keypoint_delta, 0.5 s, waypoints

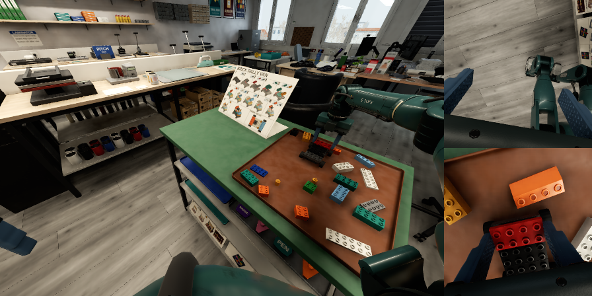R 440 381 522, 2 100 0, 69 -2 -73, 63. L -376 272 78, 0 100 1, 97 0 23, 110. Base. Head -13 38. Camera 1296, 0 62 79, 100 0 0

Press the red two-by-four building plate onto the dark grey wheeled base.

R500524502506501489492500503 L500500500 B500500500
